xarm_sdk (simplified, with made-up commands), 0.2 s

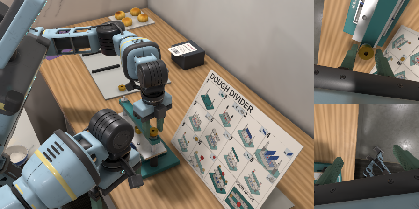R 468 -362 1058, 0 0 -100, -64 -77 0, 110. L 540 -44 986, 0 0 -100, 77 64 0, 39. Base. Camera 577 -953 1789, -2 79 -61, 100 2 -1
right.set_servo_cartesian([468.4, -362.4, 1058.0, 179.9, 0.0, -39.7])
right.set_gripper_position(850)
left.set_servo_cartesian([540.0, -44.1, 986.5, -179.9, -0.2, 130.0])
left.set_gripper_position(302)
base.move(0.0, 0.0, 0.0)

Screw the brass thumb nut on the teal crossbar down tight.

right.set_servo_cartesian([468.3, -362.6, 1058.3, 179.9, 0.0, -39.7])
left.set_servo_cartesian([540.1, -45.1, 986.5, -179.9, -0.2, 136.0])
